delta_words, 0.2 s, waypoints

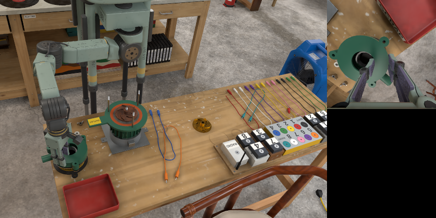R -254 913 662, 0 100 0, -27 0 -96, 34. Base. Camera 998, 9 69 72, 99 -13 0

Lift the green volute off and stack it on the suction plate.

R down 2 near 1 tipaway 0 open 12 B499500500
